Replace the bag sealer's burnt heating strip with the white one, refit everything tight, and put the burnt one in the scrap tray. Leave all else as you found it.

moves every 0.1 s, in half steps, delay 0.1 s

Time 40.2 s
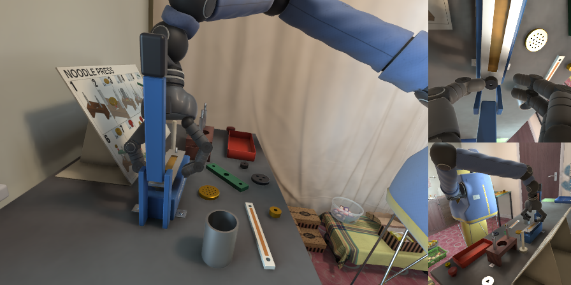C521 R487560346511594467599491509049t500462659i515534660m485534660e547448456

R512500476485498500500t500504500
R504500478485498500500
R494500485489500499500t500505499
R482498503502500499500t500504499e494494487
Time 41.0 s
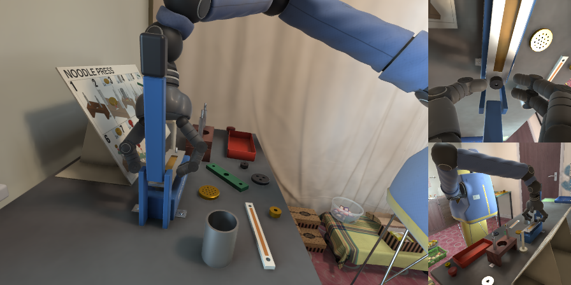C521 R484560350511596473599491509046t500466658i515534660m485534660e547444452

hold
hold
R502498499
hold
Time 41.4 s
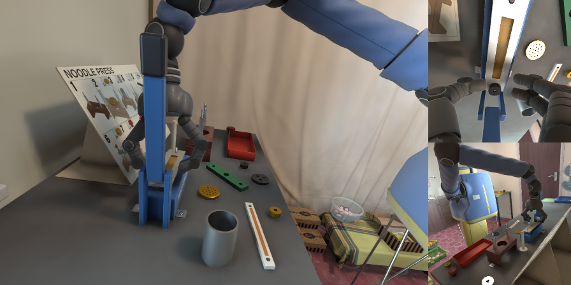C521 R484560352510597477599492508046t500465658i515534660m485534660e547442450

hold
R503498495
hold
hold
hold
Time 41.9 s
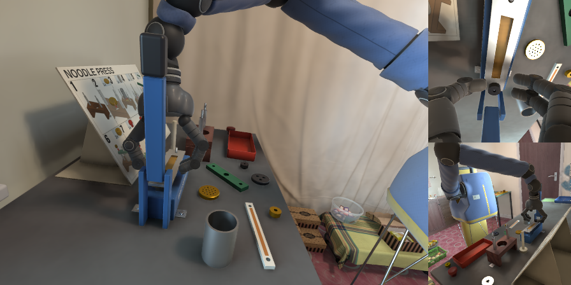C521 R485560351510597478599492509046t500465658i515534660m485534660e547442450

R521498509506500500500
R538498517511500501500
R533496507
R514496492500500500500
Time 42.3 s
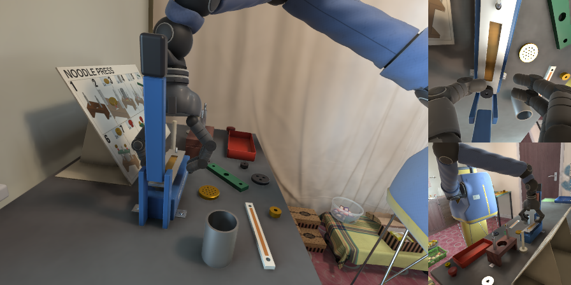C521 R490560354509598482599492508046t500465658i515534660m485534660e548440450

R495498483493500498500
R486500481489500497500
R487500475485498498500
R490498465484498500500e496526516
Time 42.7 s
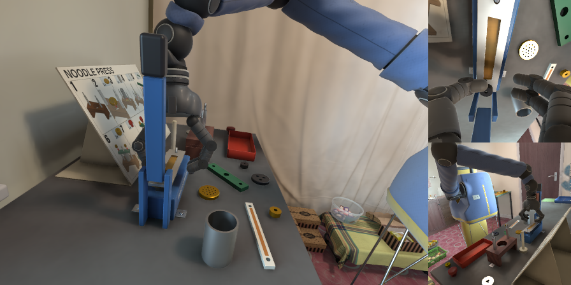C521 R488560352511597477599491507043t500468657i515534660m485534660e548442452

R496496457484498500500t500496503
R506496453485496500500t500496503
R511500466487496499500t500501501
R512500476485498500500t500503501
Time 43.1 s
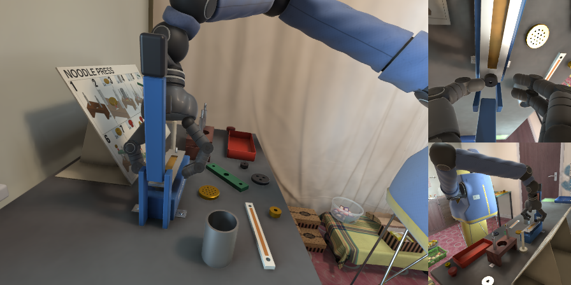C521 R487559344511593465599492509050t500461659i515534660m485534660e547448456

R503500482485498500500
R492500486487498499500t500504500
R482498501502500499500t500503499
R477498521516500500500t500501499
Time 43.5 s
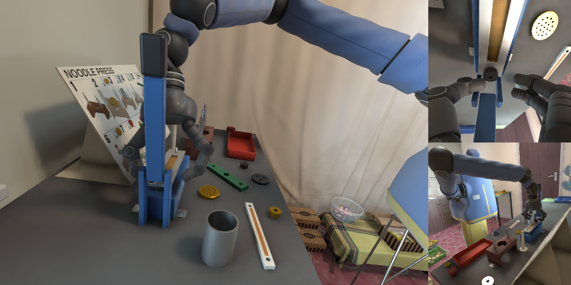C521 R486560343511591460599492510046t500465660i515534660m485534660e547452459

R488496539528500503500t500500499
R505496546532500504500
R524496543530500502500
R537496529521500500500
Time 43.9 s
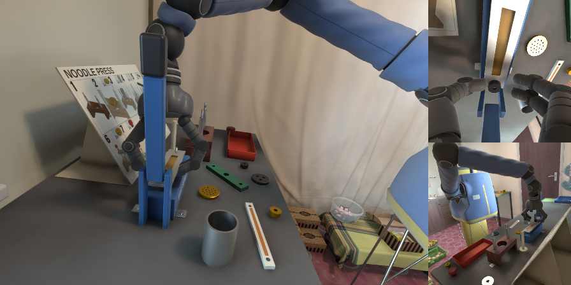C521 R485560351510597476599492509046t500465659i515534660m485534660e547444452

R529498508
R514500492500500500500
R497498482494500500500e497510505
R486498481489500499500e496516507
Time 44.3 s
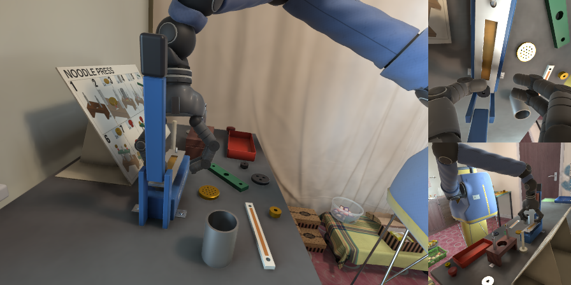C521 R489560353510597480599492508046t500465659i515534660m485534660e548441451

R486498473485498500500
R493498467484498500500
R502498462483498498500
R505498467485498498500
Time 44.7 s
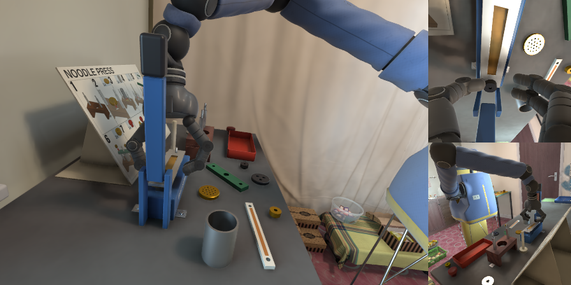C521 R487560348510595469599492508050t500461659i515534660m485534660e548446455

R511500474485498500500t500504499
R512500476485498500500t500505499
R505500480485498500500
R494500485489500499500t500506499
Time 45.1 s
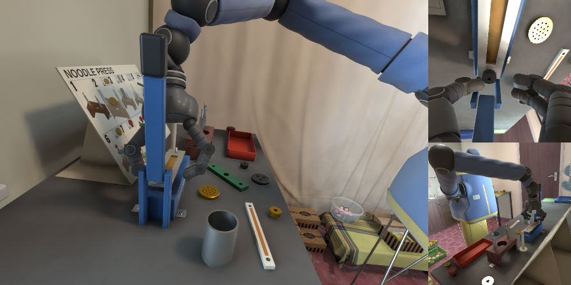C521 R488560342511591460599492510047t500464659i515534660m485534660e548452459

R482498509506500500500
R476496534525500501500t500499500
R495494549536500503500
R516496552536500503500e502434446
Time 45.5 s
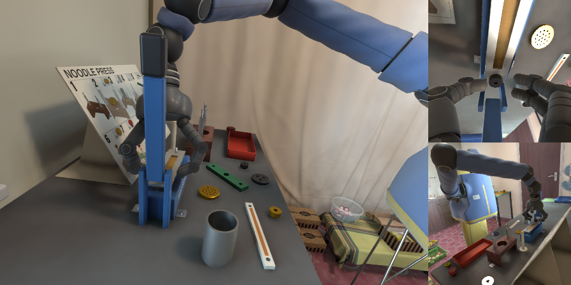C521 R485560349511595472599491509045t500466658i515534660m485534660e547445452

R518496534525500501500
R508496512
hold
hold
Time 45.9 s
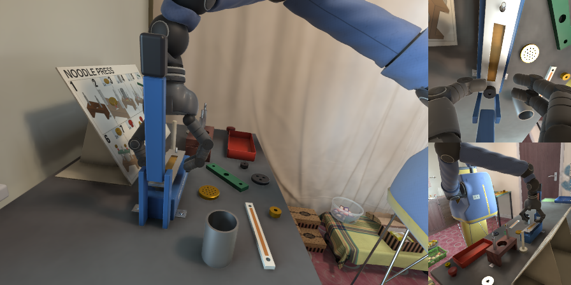C521 R487560354510598483599491508046t500465658i515534660m485534660e547439448

R515498500
R525498501
R522498496498500501500
R511498487496500501500
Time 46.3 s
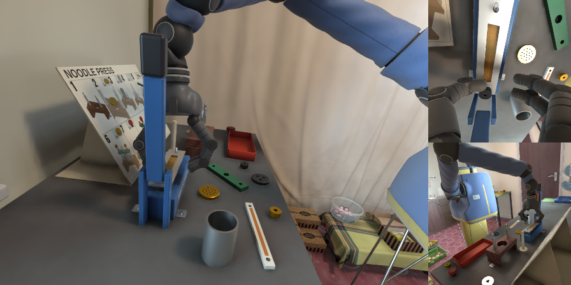C521 R490560354510598483599491508046t500465658i515534660m485534660e548439449

R495498481492500500500
R486498479489500499500
R487498475485500498500
R490496465484498500500
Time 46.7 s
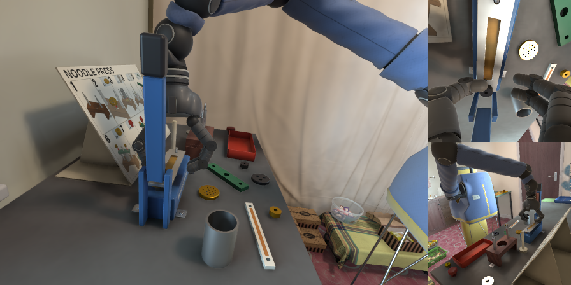C521 R488560352510596475599491507045t500466657i515534660m485534660e548443453

R499496459484496500500t500498502
R508500460485496500500
R511500472485498498500t500503500
R515500477485498498500t500505500
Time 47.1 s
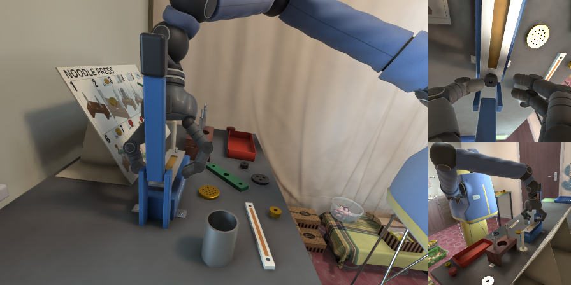C521 R487559344511593465599492509050t500461659i515534660m485534660e547449457

R505500480485498500500
R494500485490500501500t500505499
R479500508506500500500t500504499
R476498534525500501500t500500499e490452449
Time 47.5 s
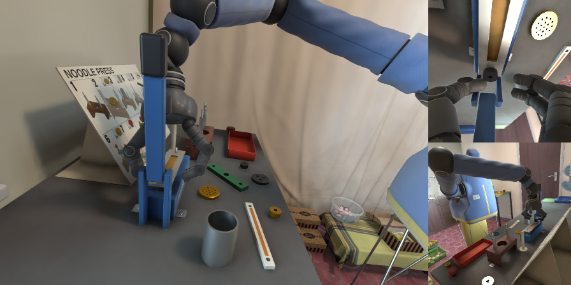C521 R486560343511591461599492510045t500466659i515534660m485534660e547452458

R495496549536500503500e495432437
R516496552536500503500e504432445
R518496534525500501500t500499500e503458464
R508496514
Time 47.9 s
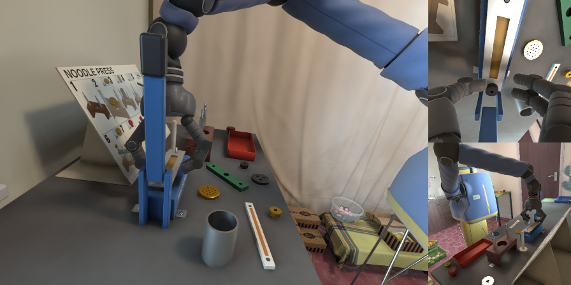C521 R487560353510598481599492508046t500465658i515534660m485534660e548439448

hold
hold
R493498483492500500500
R490496472484500500500
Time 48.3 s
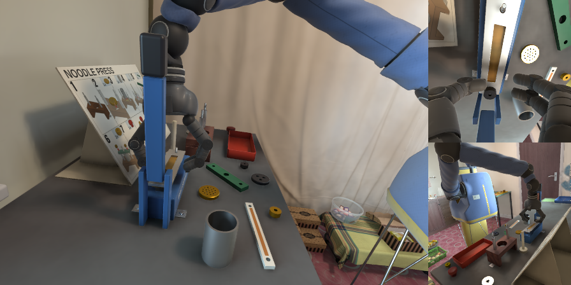C521 R486560353510598480599491508046t500465658i515534660m485534660e547440449

R501498475485500498500
R514498482489500499500
R514498484490500501500
R509498481489500499500
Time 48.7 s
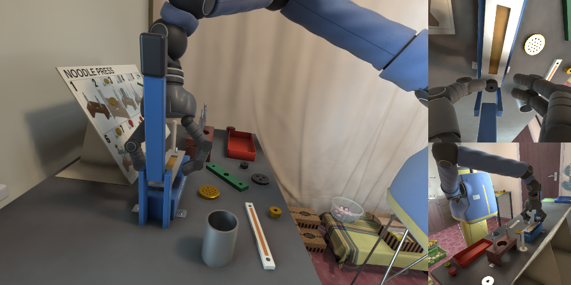C521 R487559349510595472599492509049t500462659i515534660m485534660e548445454

R508498477487500499500
R508500477487498499500t500505499
R511500480489498499500
R511500480489500499500t500506499
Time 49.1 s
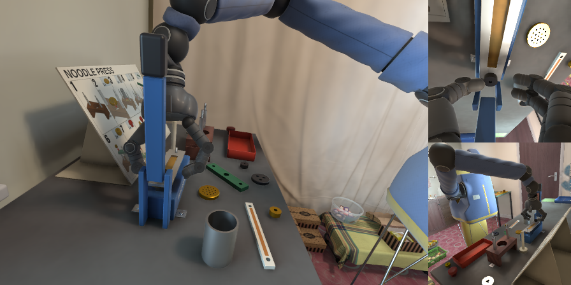C521 R487559345511593464599492510050t500461659i515534660m485534660e548449457

R505500480487500499500t500506499
R496500485489500499500t500507499
R483500505504500499500t500505499
R478498525519500501500t500502500
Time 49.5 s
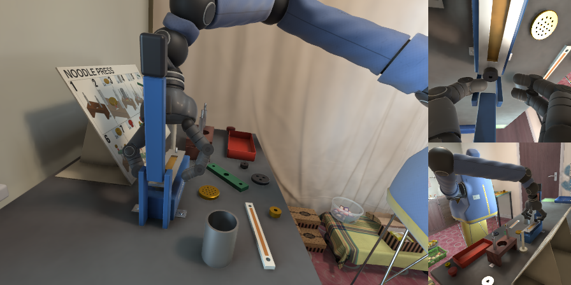C521 R487559342512590459599492510044t500467658i515534660m485534660e548453460

R489496542530500504500t500499500e498436447
R510494551536500504500t500497501e504428445
R533494543530500502500
R544498525517500502500
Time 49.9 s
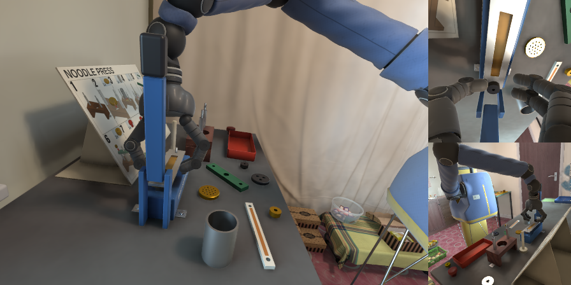C521 R486559352510597478599492508045t500466659i515534660m485534660e547442451

R533500507506500500500t500499500
R512498490500500500500
R493498481496500499500
R480498481491500498500
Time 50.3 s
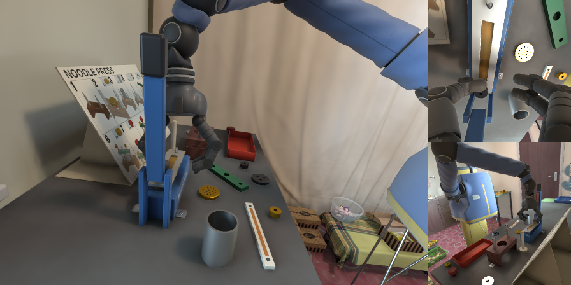C521 R490560353510598481599492508045t500466658i515534660m485534660e549440451

R481496476487498497500
R487498468483498498500
R495496460482498501500t500497501
R504496455484496500500t500498501
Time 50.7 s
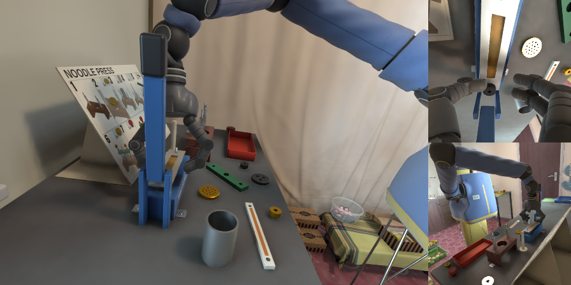C521 R487559349510595470599491508049t500462659i515534660m485534660e548445455

R511500466485496500500t500502500
R514500475485498500500
R511500489489500499500t500504500
R505500496
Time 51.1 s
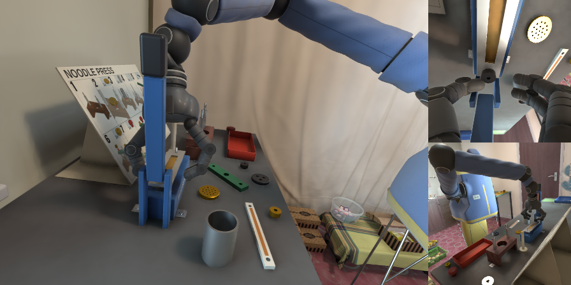C521 R489559343511592462599492510049t500462659i515534660m485534660e548451459

Rt500504499
hold
Rt500504499
Rt500504499
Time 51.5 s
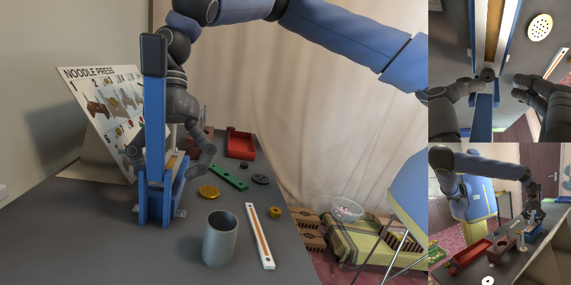C521 R489559343511592461599492510048t500464659i515534660m485534660e548451459

R497498497496500501500
R491498490492500500500
R485498490496508501500t500503499
R482498495509518502500t500503500i500499500m500499500e493492483
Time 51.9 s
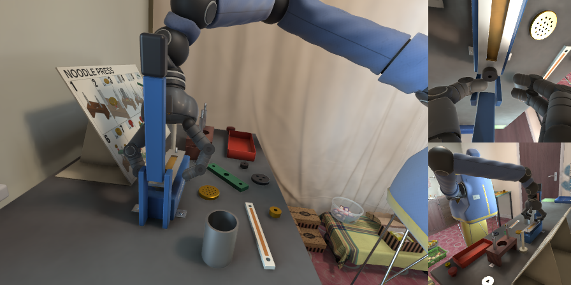C521 R487559342511590458599492510044t500467658i515534660m485534660e548452460

R482496501517526502500t500504500i500495500m500495500e493478473
R486494508519528503500e495474474
R491496519520526505500t500499501i500499500m500499500
R495498526520526505500t500500499i500500499m500498498
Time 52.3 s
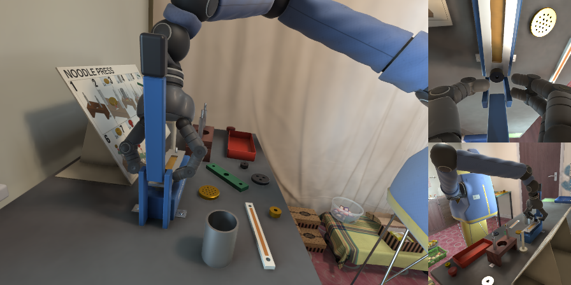C521 R483559343503594467599494491038t500471658i515530660m485533661e547449456

R498500521515520502500t500502499i500499499m500496498
R501498510t500505498i500497498m500495498
R501498502502502501500i500497499
Rt500498501i500500501m500500501
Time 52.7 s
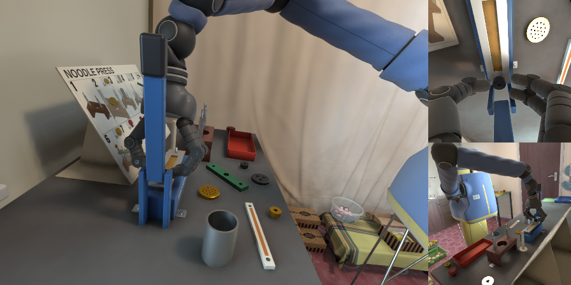C521 R483559347498597475598497480032t500474657i515528659m485528659e547445454

Rt500499501i500499501m500500501
Rt500502501i500496501m500496501
hold
Rt500504500i500495500m500495500
Rt500503500i500495500m500495500
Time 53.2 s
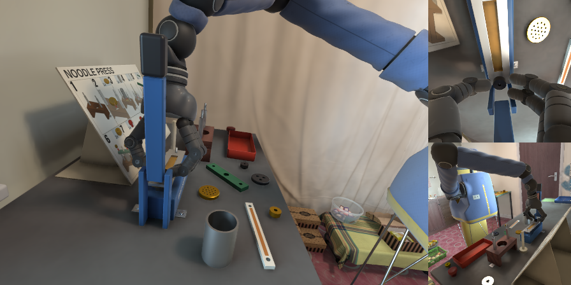C521 R483559347498597475598497480027t500475658i515525660m485524660e547445453

Ri500495500m500495500
Rt500502500i500495500m500495500
Rt500503500i500495500m500495500
Rt500503500i500495500m500495500
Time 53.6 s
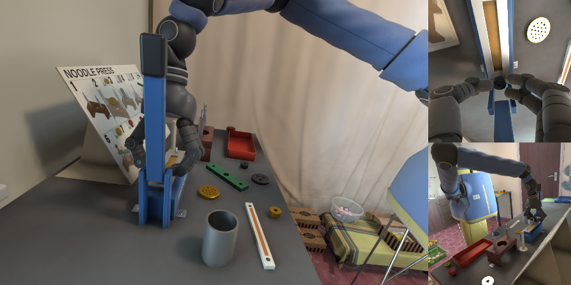C521 R483559347498597475598497480019t500477658i515519660m485519660e547445453

Rt500504500i500495500m500495500
Rt500499500i500495500m500500499
Ri500495500m500500499
Ri500494500
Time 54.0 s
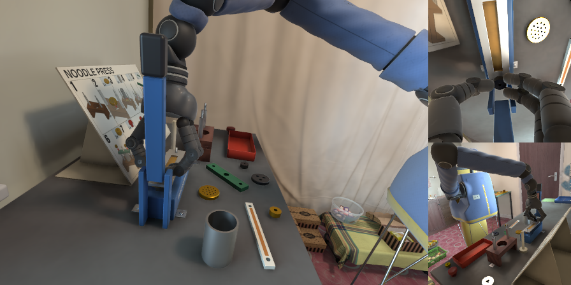C521 R483559347498597475598497480015t500478659i515514660m485518661e547445454

Ri500495500
R501498496i500494499
Rt500503499i500498498m500498499
Rt500505499i500498498m500497499
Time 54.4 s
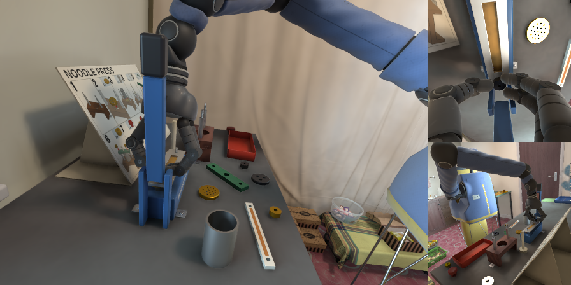C521 R483559348498597475598497480014t500477659i515510661m485518660e547445454

Rt500507497i500497497m500495498
R501496496500490500500t500506498i500496498
R501496496500476500500
R500496494500466500500
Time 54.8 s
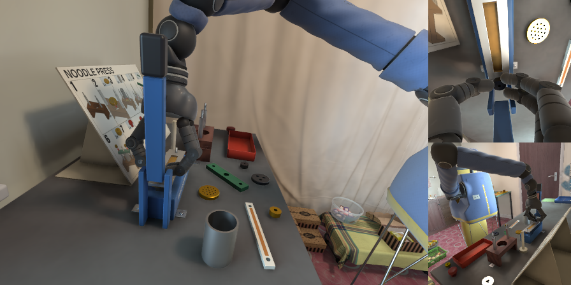C521 R483559348499597475599497485013t500478659i515511660m485518660e547444453

R500494494500462500500t500506497
R500492494500470500500
hold
R503494495
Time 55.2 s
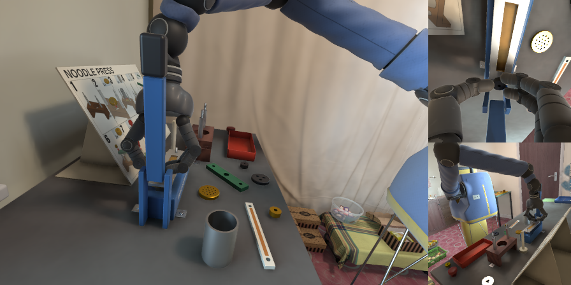C521 R483559348505597476600496506013t500478659i515510660m485518660e546443450

hold
hold
Ri500499500
R502500493
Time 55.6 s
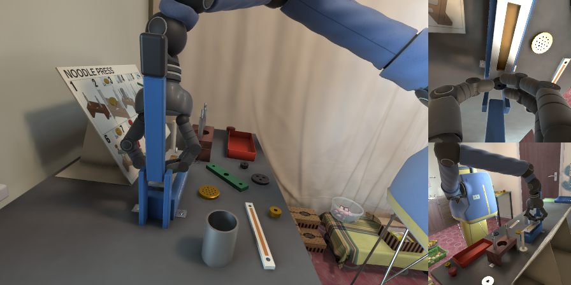C521 R483558348505597476600497507013t500478659i515509659m485518660e546442450

R502502493t500505497m500496498
R502502493t500502499m500499499
Rt500499500i500501500m500501500
Rt500498500i500502500m500502500
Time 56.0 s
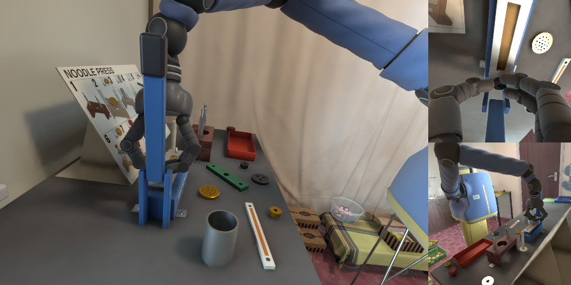C521 R483558348505597476600497507013t500478659i515509659m485518660e546443450

Rt500496500i500504501m500504500
Rt500495500i500506501m500505500
Rt500494500i500515501m500505500
Rt500497500i500516501
